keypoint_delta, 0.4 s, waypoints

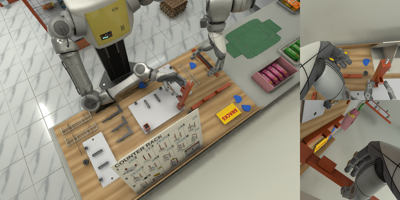R 138 742 345, 52 3 -85, 85 5 53, 30, tips 15 27 134, 25 74 136, 6 74 135, -11 74 131. L 209 583 402, -42 90 -13, -76 -28 59, 82, tips 11 -2 134, 25 -101 135, 6 -101 135, -11 -101 131. Base. Camera 1701, -2 92 38, 100 2 0

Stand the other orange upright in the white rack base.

R499498500497500498504500503t500500500i500501500 L491487501520506479474491517t503483500i500515500m500518500r500518500 B500501501
